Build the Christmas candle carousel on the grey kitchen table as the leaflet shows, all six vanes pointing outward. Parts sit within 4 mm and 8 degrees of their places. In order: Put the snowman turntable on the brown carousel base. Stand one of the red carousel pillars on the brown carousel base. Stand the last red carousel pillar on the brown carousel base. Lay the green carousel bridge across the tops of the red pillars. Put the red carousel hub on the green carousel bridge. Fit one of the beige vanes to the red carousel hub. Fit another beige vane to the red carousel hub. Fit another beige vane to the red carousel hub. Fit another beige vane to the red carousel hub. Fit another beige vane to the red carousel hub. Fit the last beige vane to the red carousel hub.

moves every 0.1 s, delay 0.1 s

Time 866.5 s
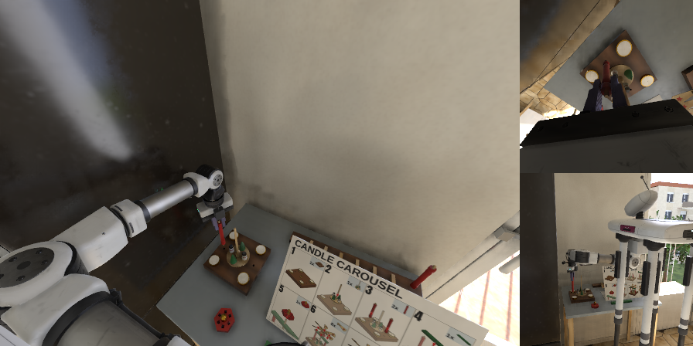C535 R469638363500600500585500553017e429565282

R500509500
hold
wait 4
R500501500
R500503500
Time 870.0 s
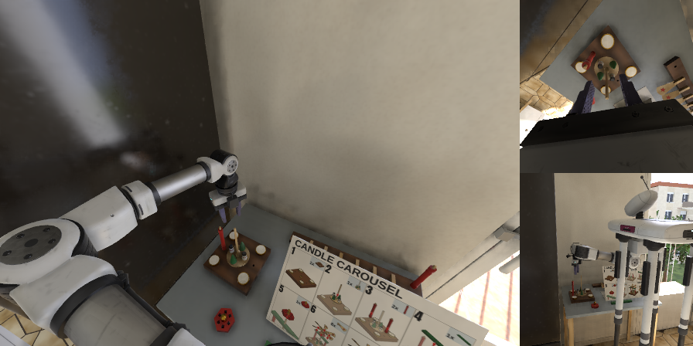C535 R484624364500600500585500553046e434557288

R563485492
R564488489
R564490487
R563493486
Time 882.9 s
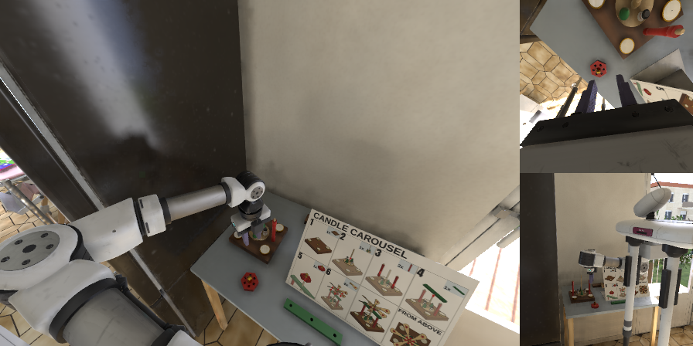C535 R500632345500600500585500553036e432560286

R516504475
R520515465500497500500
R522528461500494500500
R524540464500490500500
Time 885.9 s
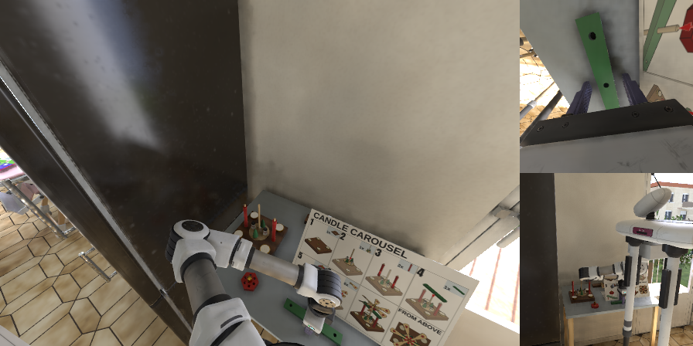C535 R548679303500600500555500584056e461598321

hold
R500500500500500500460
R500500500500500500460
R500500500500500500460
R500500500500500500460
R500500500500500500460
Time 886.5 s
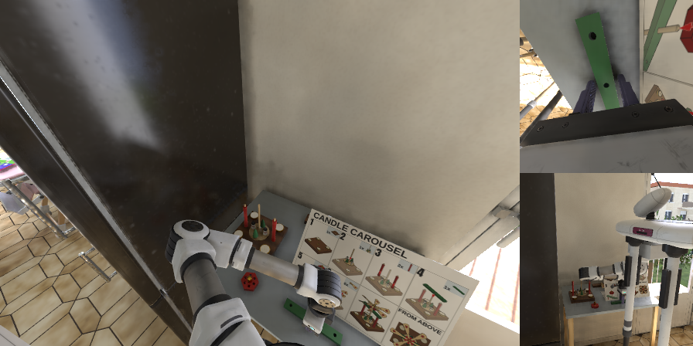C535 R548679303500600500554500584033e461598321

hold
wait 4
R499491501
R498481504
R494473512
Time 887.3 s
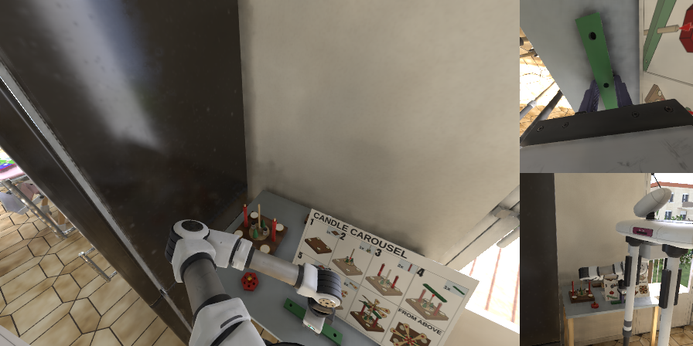C535 R548677304500600500554500584027e461597321

R489467521e483476492
R482459530500498500500e476469485
R477454535500497500500e472465480
R473453538500494500500e471467476
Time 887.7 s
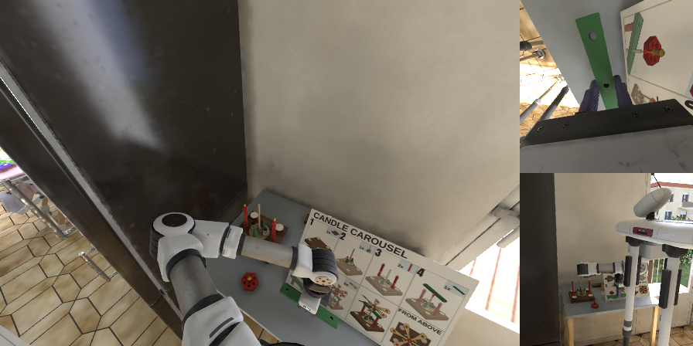C535 R543663312500600500553500585027e454587317

R471453539500491500500
R469453540500490500500
R469455541500490500500
R469457543500490500500
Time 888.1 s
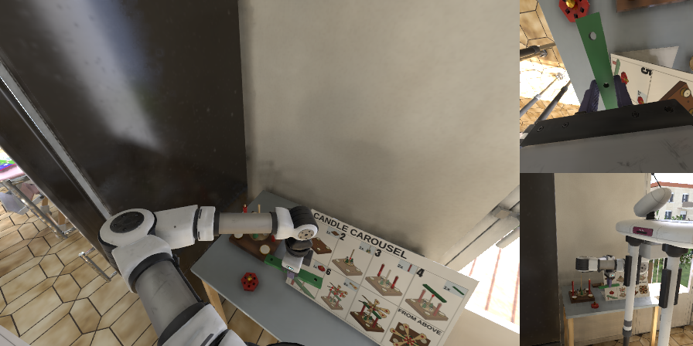C535 R531643329500600500544500590027e443573306

R469459545500489501500
R469463549500489501500
R471468553500490500500
R474475556500491500500
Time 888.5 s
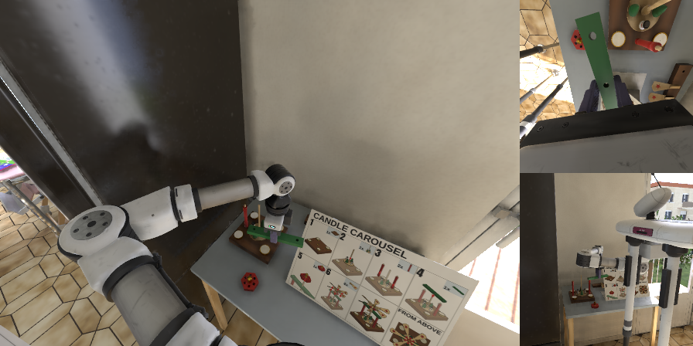C535 R517625348500600500529500596027e439565301

R477483557501493500500
R482493554501496501500
R487502547
R493510535
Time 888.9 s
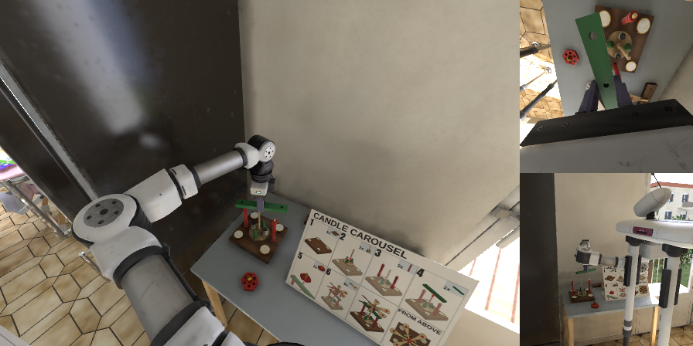C535 R508617372501600499519501598027e444562306

R497515523
R499516511
R501515503
R501510500
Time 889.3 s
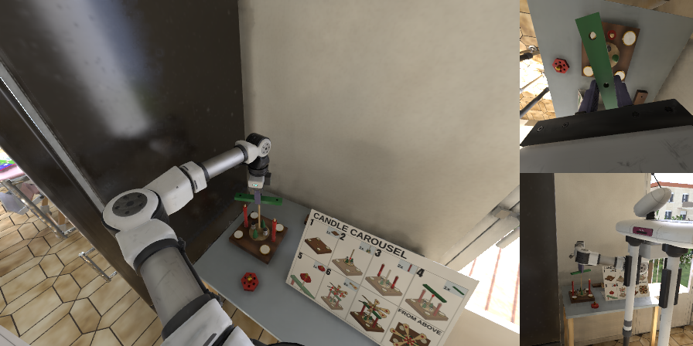C535 R506622383500600500519500598027e448565311

hold
R500500500
hold
hold
R500500500500504500500
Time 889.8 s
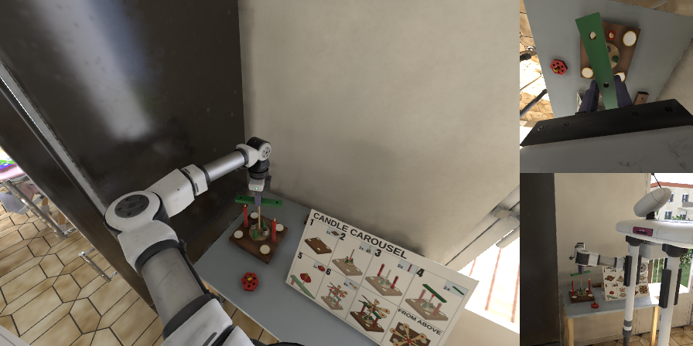C535 R506624383500600500519500598027e448566312

R500501500500510500500
R501502500500515500500
R501502500500517500500
R501502499500517500500
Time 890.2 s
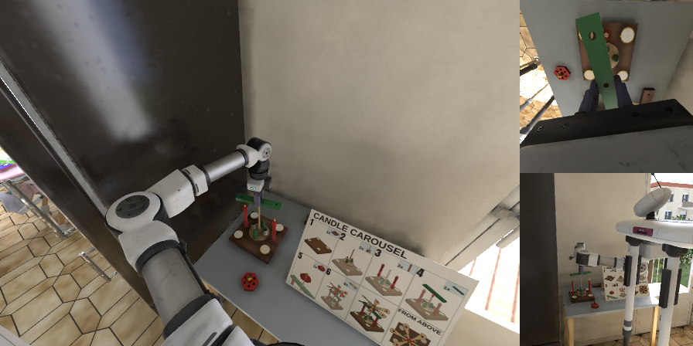C535 R506625383500600500535500594027e448567312

R501502499500517499500
R500503500500513499500
R500505500
R500506500
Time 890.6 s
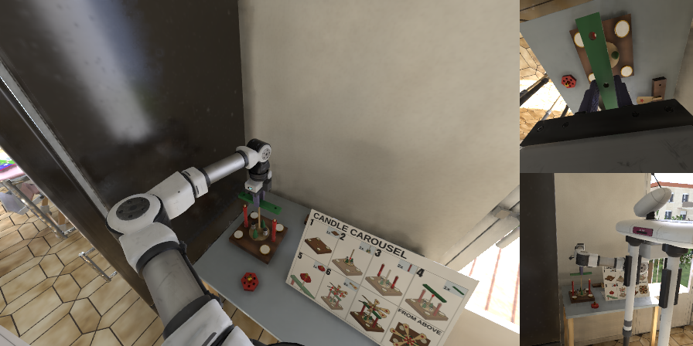C535 R506626383501600500554500584027e448568312

R500506500
R500505500
R500505500
R500506500
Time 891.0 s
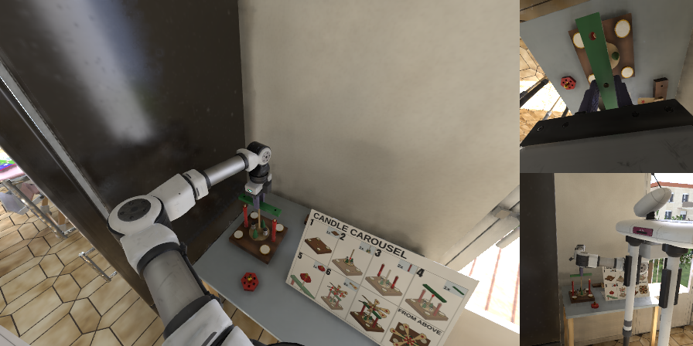C535 R506628383500600500553500585027e448570312

R500506500
R500506500
R500505500
R500505500
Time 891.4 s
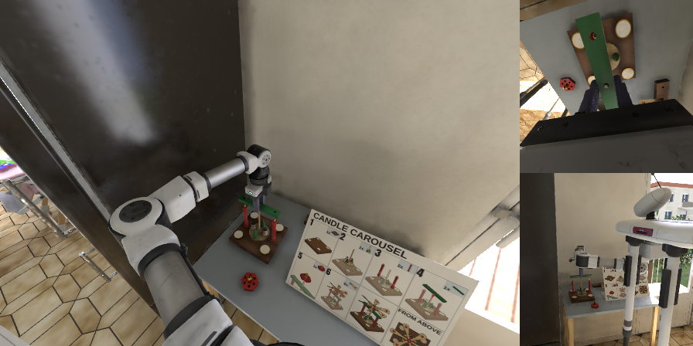C535 R506631383500600500553500585027e448571312

R500506500
R500506500
R500505500
R500505500
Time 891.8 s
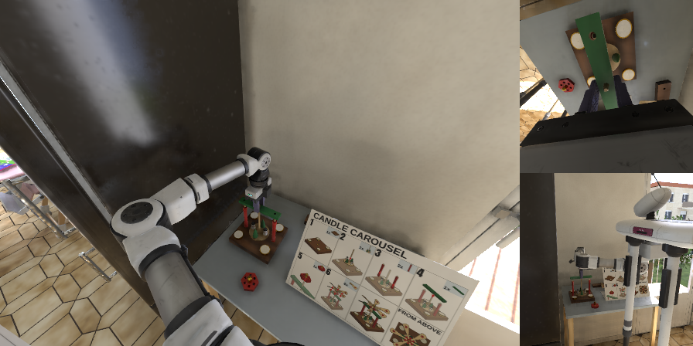C535 R506634383500600500553500585027e448572312

R500506500
R500506500e500505500
R500505500e499506499
R500505500
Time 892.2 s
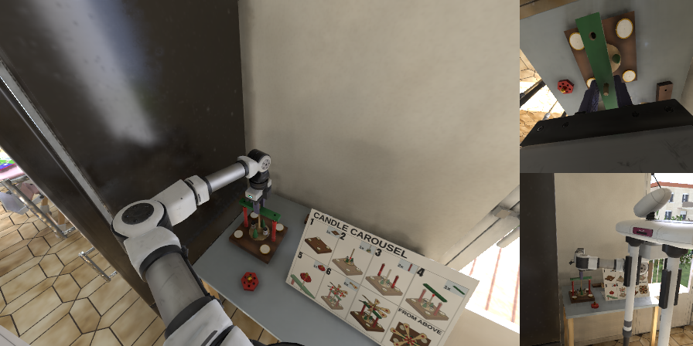C535 R506635383500600500553500585027e448573312

R500505500
R500506499
R500506500
R500506500
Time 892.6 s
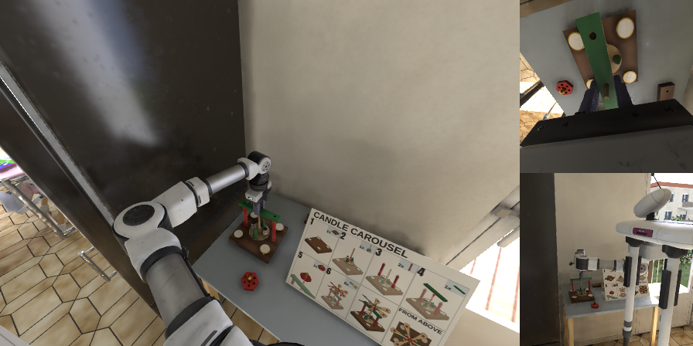C535 R506637382500600500553500585027e448574312

hold
R501502500
hold
R500502500
R500500500500500500500
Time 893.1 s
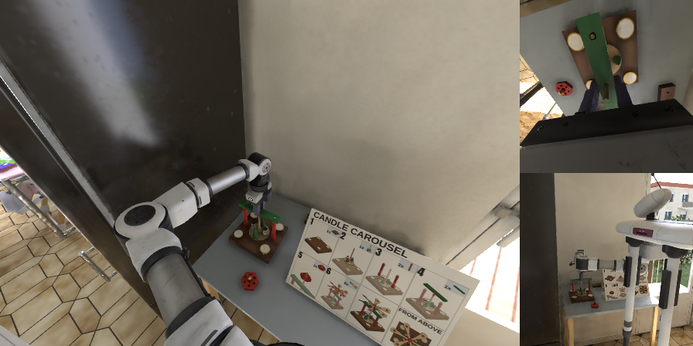C535 R506638383500600500553500585027e448575313

hold
hold
hold
hold
R500500500500500500517
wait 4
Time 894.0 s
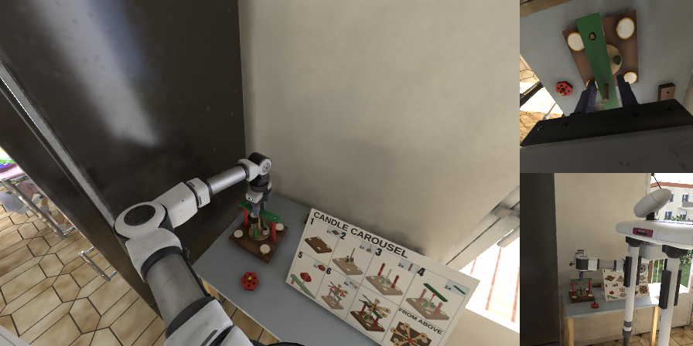C535 R506638383500600500553500585044e448575312

hold
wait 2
R500487500
R500474500500500500538
R500469500
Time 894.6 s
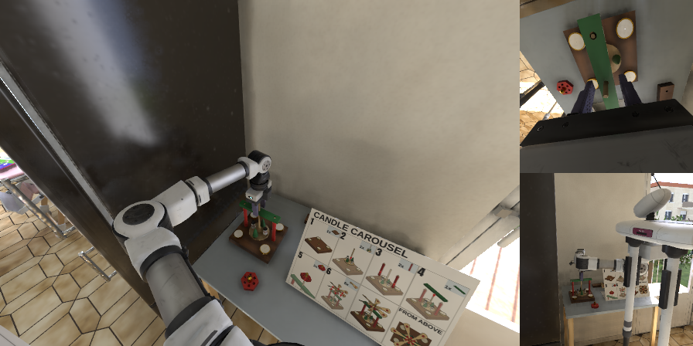C535 R506634383500600500553500585044e448574312

R500472499
R499476491
R497480481500499500500
R496489468500497500500
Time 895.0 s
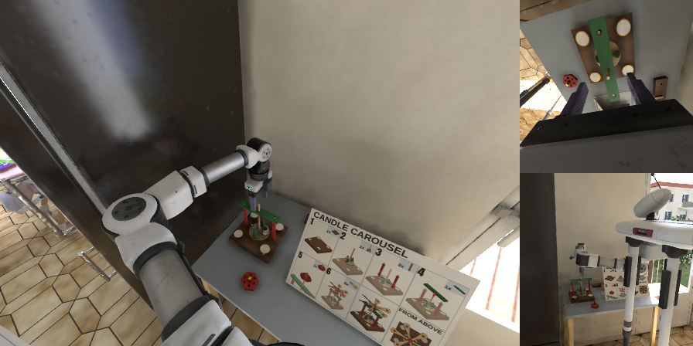C535 R506623380500600500553500585077e447567311

R495501459500494500500
R494517454499490500500
R494531453499487500500
R494542455499486500500
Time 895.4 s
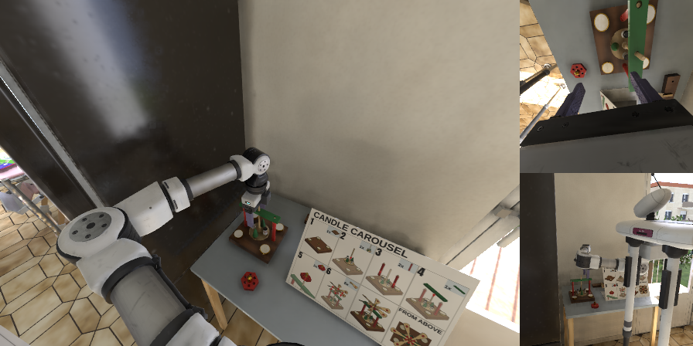C535 R503626362500600500543500590082e439566300

R494547458499485500500
R493550461500485500500e484525474
R492551464500486500500
R493548469500489499500
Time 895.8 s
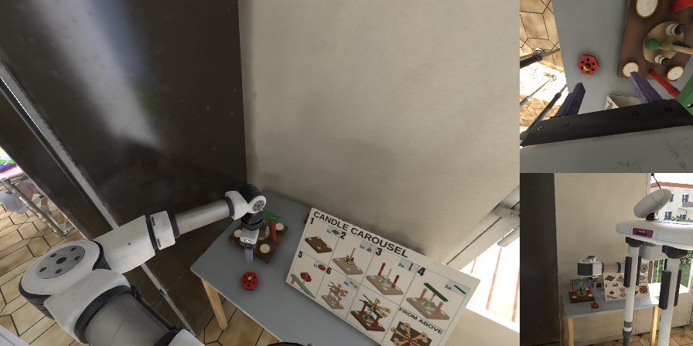C535 R500646345500600500522500597082e431574289

R493544474500492500500
R495538481499495500500
R497532488
R498524494
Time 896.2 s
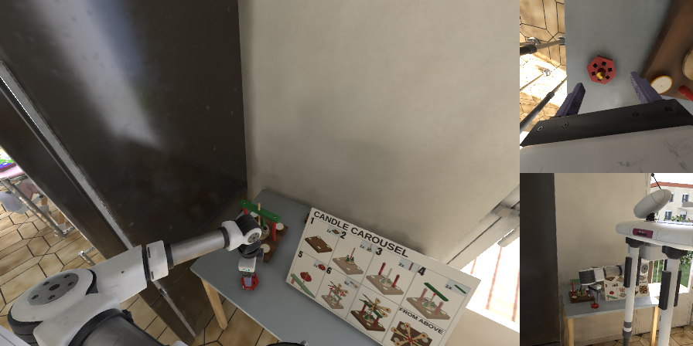C535 R498664335500600500512500599082e428583281

R499516498e500513497
R500508500e501509499
Re500501500
R500500500
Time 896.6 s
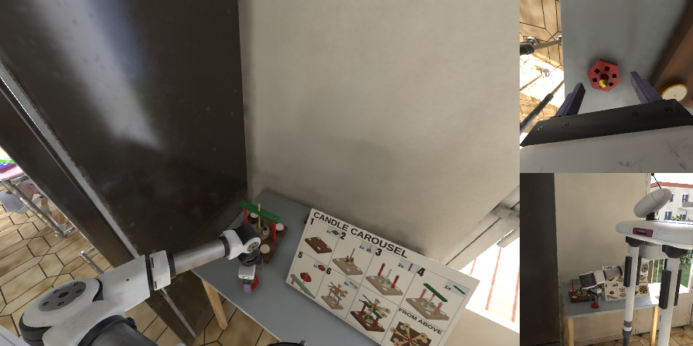C535 R497671334500600499512501599082e428589280

hold
hold
R499507499
R498513498
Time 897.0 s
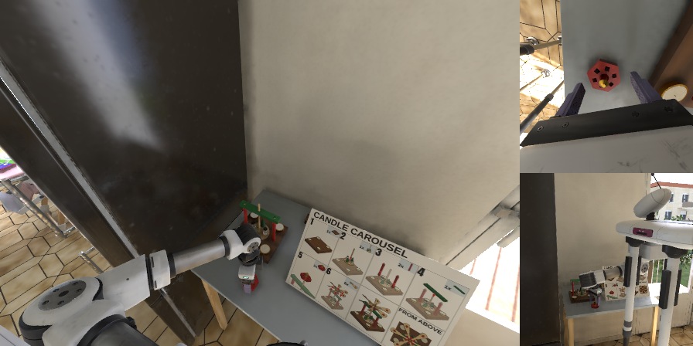C535 R497671334500600500512500599082e428588280

R499514498500499500500
R499511499
R500509499
R500507500
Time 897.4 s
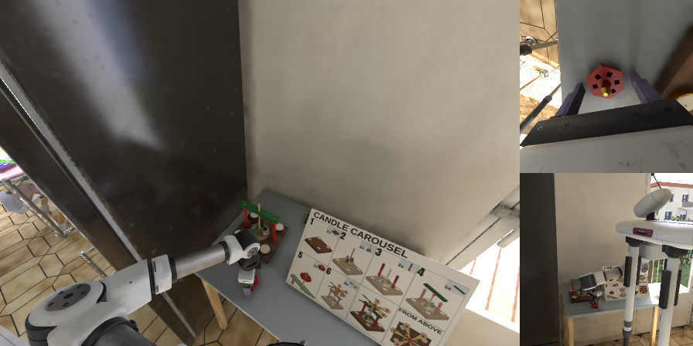C535 R497677333500600500511500599082e428591280

hold
R500501500
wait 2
R500500500500500500460
R500500500500500500460
R500500500500500500460
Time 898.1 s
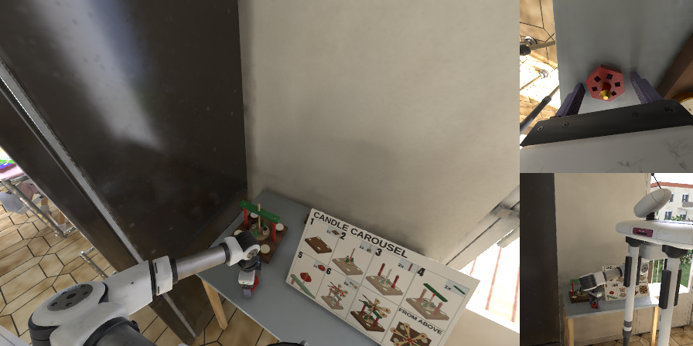C535 R497678333500600500511500599082e428592280

R500500500500500500460
R500500500500500500460
R500500500500500500490
R500500500500500500490
R500500500500500500490
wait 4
R500490500
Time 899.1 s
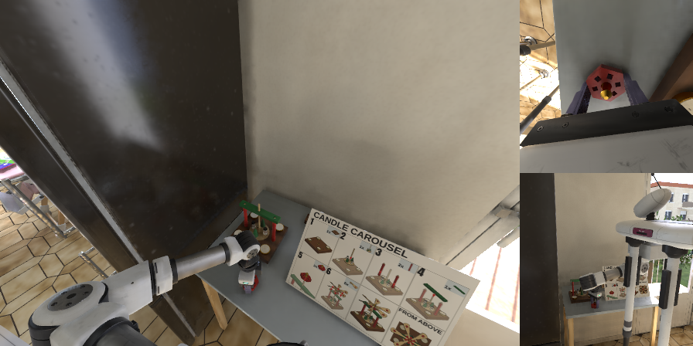C535 R497678333500600500511500599057e428592280

R501480502
R503469510e500486505
R505461518e503483512
R507452526500499500500e507479519
